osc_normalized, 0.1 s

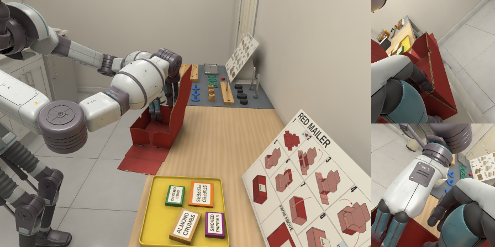R 750 100 974, 7 4 -100, 9 100 5, 30, tips 21 33 153, 30 83 155, 6 83 155. L 683 122 892, 15 -10 -98, 5 99 -10, 28, tips 20 -37 153, 30 -85 154, 5 -87 154. Base. Camera 847 -1011 1460, -3 88 -47, 100 4 3

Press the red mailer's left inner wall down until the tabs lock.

[0.004, -0.021, -0.008, 0.007, 0.003, -0.042, 0.49, 0.000, 0.000, 0.000, 0.000, 0.000, 0.000, 0.000, 0.000, 0.000, 0.008, -0.007, -0.001, -0.002, -0.002, -0.051, 0.49, 0.003, 0.006, 0.002, 0.000, -0.008, 0.000, 0.001, -0.009, 0.001, 0.000, 0.000, 0.000]
